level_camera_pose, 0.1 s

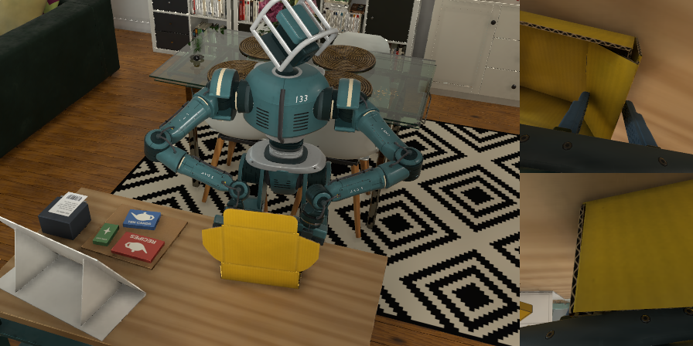R -94 1221 1273, -21 74 -64, 98 12 -18, 32. L 130 1198 1246, -24 94 -24, 96 19 -22, 49. Base. Camera 1252, 1 58 82, 100 -1 0
R477805568479574436598512482032 L533800561476594476596519478049 B500500500

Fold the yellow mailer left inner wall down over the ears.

R476808568478573436597513481032 L533802559487586451598504481042
